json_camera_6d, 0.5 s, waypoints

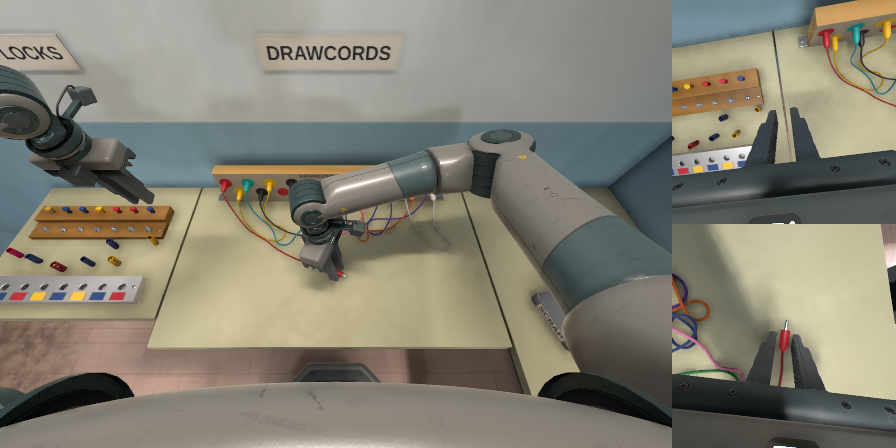R 0 120 697, 19 61 77, -39 77 -51, 23. L -421 -58 587, -1 37 93, 100 0 1, 20. Base. Head 0 56. Camera 663, 0 -56 -83
{"right": {"position": [0.000, 0.120, 0.697], "rotation": [0.902, 0.199, -0.384, -0.388, 0.766, -0.513], "gripper": 0.023}, "left": {"position": [-0.421, -0.058, 0.587], "rotation": [0.000, -0.928, 0.373, 1.000, 0.002, 0.005], "gripper": 0.020}, "base": [0.000, 0.000, 0.000], "head": [-0.001, 0.978]}

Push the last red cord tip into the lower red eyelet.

{"right": {"position": [-0.003, 0.104, 0.680], "rotation": [0.926, 0.140, -0.349, -0.318, 0.787, -0.529], "gripper": 0.000}, "left": {"position": [-0.421, -0.058, 0.587], "rotation": [0.000, -0.928, 0.373, 1.000, 0.002, 0.006], "gripper": 0.020}, "base": [0.000, 0.000, 0.000], "head": [0.000, 0.978]}
